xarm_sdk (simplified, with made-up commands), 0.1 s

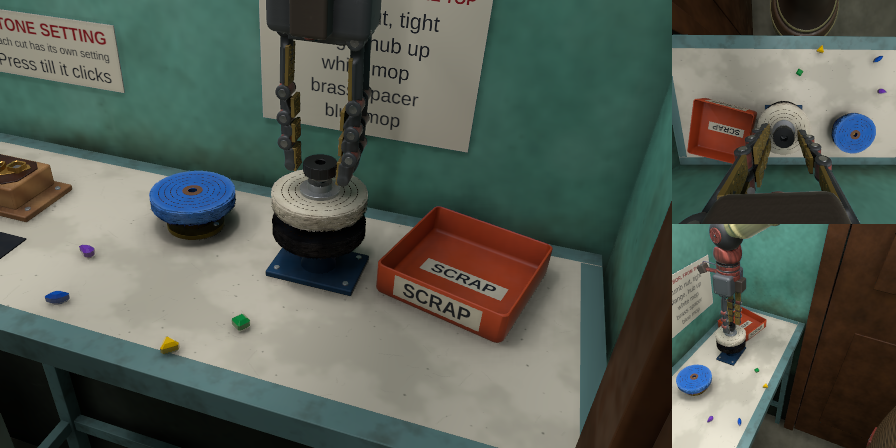R 730 61 144, 0 1 -100, -35 94 1, 44. Camera 292 -268 424, 68 48 -55, 59 -81 3
arm.set_servo_cartesian([729.6, 61.3, 144.1, 179.6, 0.4, -159.5])
arm.set_gripper_position(281)

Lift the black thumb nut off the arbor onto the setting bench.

arm.set_servo_cartesian([730.2, 61.1, 144.6, 179.7, 0.3, -164.6])
arm.set_gripper_position(146)
